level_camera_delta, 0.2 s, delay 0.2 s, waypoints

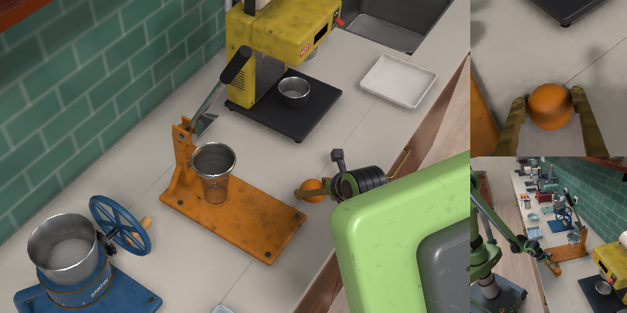R 188 1122 858, -30 77 57, 89 0 46, 67. Camera 1140, -1 76 65, 100 1 0

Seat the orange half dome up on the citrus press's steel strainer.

R499489500501499500493
